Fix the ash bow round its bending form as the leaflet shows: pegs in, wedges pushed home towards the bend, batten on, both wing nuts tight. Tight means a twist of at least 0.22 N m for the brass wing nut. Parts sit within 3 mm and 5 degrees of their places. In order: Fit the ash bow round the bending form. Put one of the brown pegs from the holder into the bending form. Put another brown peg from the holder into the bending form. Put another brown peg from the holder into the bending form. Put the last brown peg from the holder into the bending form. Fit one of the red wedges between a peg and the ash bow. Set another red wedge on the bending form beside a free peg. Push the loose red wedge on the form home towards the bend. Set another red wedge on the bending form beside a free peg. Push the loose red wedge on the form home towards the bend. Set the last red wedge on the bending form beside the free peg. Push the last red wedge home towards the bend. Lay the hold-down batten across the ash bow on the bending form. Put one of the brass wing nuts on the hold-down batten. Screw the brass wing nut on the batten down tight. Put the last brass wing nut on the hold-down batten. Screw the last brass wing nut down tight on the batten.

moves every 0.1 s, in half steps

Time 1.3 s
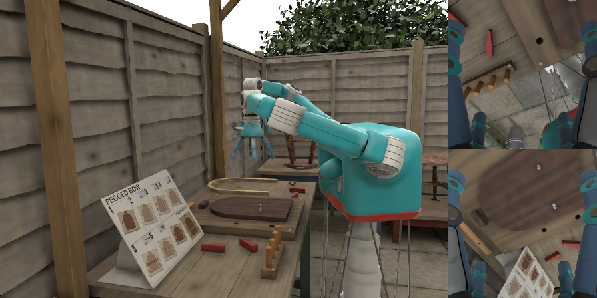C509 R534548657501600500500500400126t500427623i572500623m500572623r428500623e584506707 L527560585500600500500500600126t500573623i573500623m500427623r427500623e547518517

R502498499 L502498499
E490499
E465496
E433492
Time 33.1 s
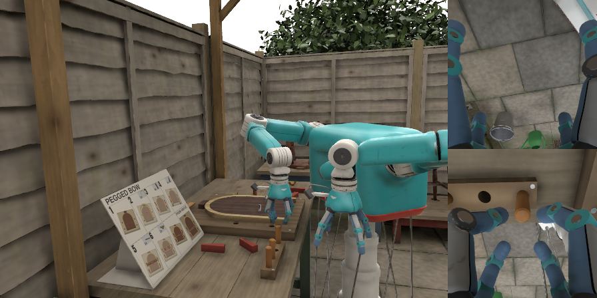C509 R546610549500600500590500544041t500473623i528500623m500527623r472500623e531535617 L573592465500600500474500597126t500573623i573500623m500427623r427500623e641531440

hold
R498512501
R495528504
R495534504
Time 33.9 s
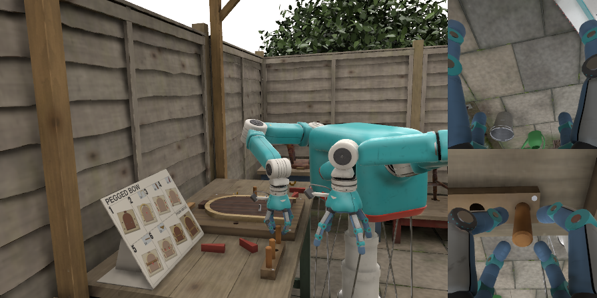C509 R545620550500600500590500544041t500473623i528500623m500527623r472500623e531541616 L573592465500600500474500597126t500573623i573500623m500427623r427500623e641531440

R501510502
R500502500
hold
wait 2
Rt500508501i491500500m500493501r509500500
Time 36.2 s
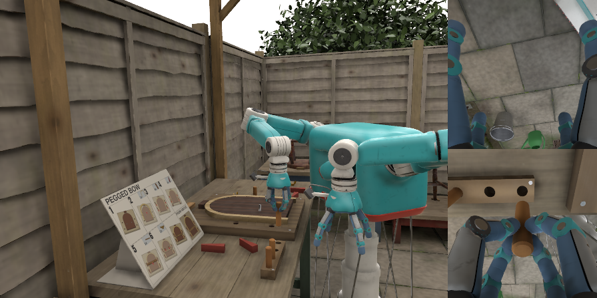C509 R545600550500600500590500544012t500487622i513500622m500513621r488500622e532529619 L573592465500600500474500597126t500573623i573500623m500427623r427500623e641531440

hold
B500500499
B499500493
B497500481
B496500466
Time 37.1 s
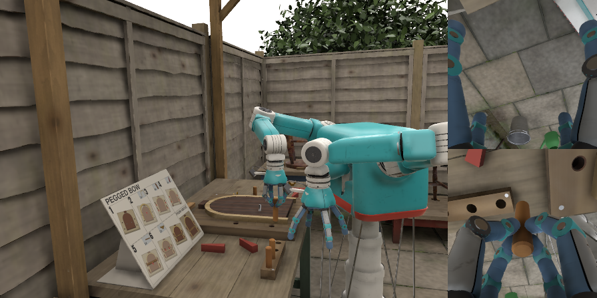C509 R544600564500600500596500529012t500487622i513500622m500513621r488500622e542529634 L557592476500600500491500600126t500573623i573500623m500427623r427500623e620531439

B491493420
R499498502 B490492415
B490490415
B490487419
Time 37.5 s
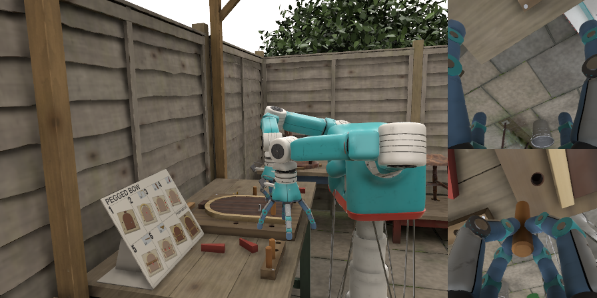C509 R545600581500600500600500508012t500487622i513500622m500513621r488500622e558529650 L539592492500600500511500599126t500573623i573500623m500427623r427500623e593531444

B490485427
B490483437
B491481448
B493479461
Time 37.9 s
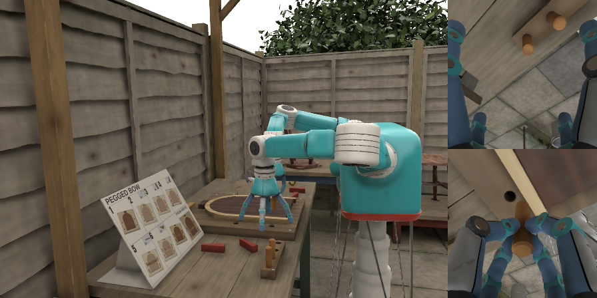C509 R547600593500600500600500493012t500487622i513500622m500513621r488500622e571529659 L528592507500600500527500596126t500573623i573500623m500427623r427500623e573531450

R501498498 B495477475
L503498499
hold
hold
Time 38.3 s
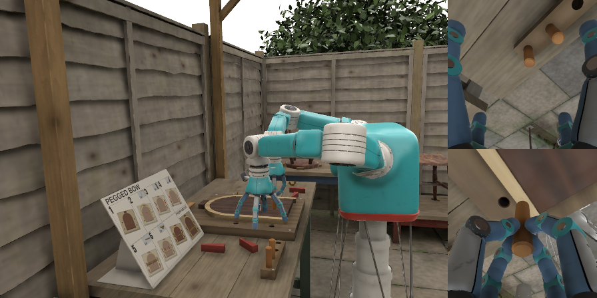C509 R548600596500600500599500489012t500487622i513500622m500513621r488500622e574529661 L526592510500600500530500595126t500573623i573500623m500427623r427500623e569531452

R503496499
hold
hold
hold
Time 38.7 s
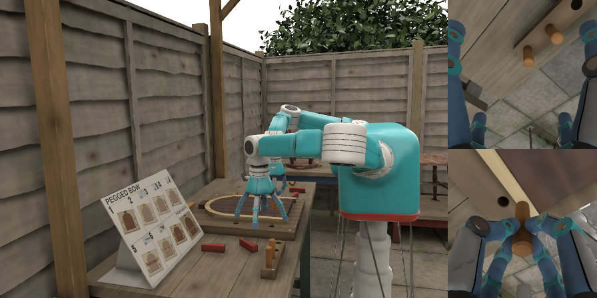C509 R548600596500600500599500488012t500487622i513500622m500513621r488500622e575529661 L526592511500600500531500595126t500573623i573500623m500427623r427500623e569531452

hold
L501498498
L500498500 B500500500
R509498524
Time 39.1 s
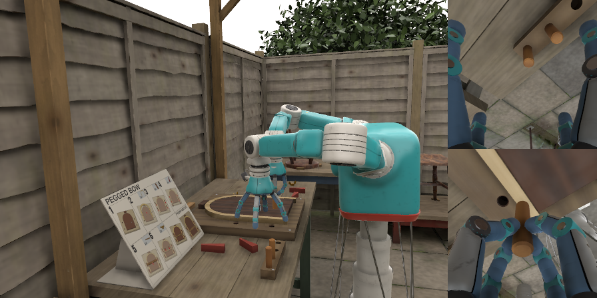C509 R548600596500600500599500488012t500487622i513500622m500513621r488500622e575529661 L526592510500600500531500595126t500573623i573500623m500427623r427500623e569531452

R520498560
R531498591
R534496606
R536498613
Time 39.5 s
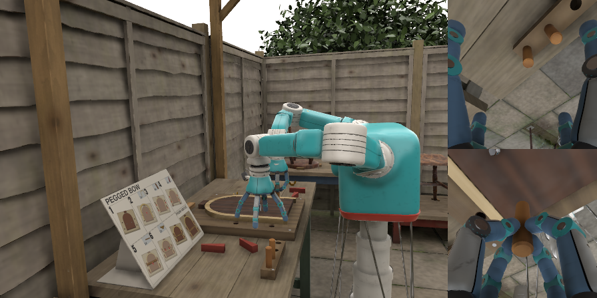C509 R554600613500600500599500488012t500487622i513500622m500513621r488500622e580528678 L526592511500600500531500595126t500573623i573500623m500427623r427500623e569531452

R535498615 L503498499
R536498613
R538498614
R536498613e581494584
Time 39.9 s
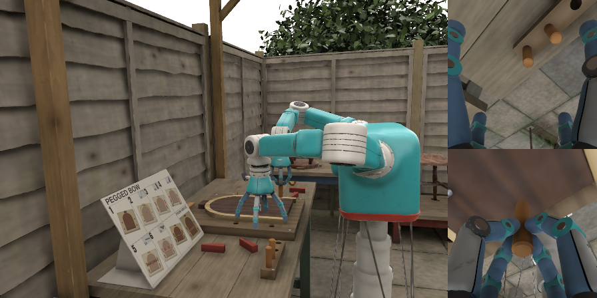C509 R561600638500600500599500488012t500487622i513500622m500513621r488500622e594527699 L526592511500600500531500595126t500573623i573500623m500427623r427500623e569531452

R536498613
R536500613
R536504613
R531524597
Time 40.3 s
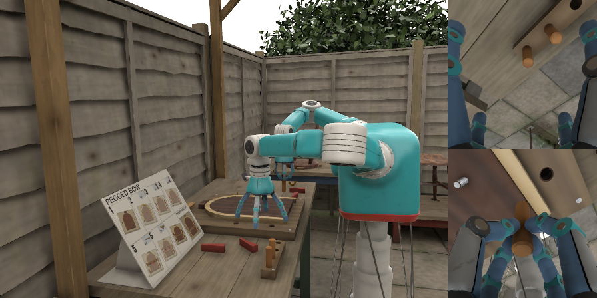C509 R569601662500600500599500488012t500487622i513500622m500513621r488500622e614528715 L526592511500600500531500595126t500573623i573500623m500427623r427500623e569531452

R523548571
R513544538 L501498498
R506520515
hold
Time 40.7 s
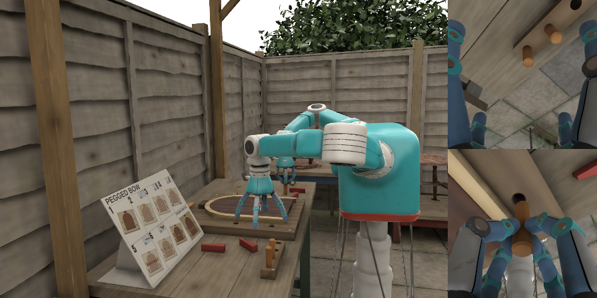C509 R572609672500600500599500488012t500487622i513500622m500513621r488500622e622532720 L526592511500600500531500595126t500573623i573500623m500427623r427500623e569531452

R501496498
hold
hold
hold
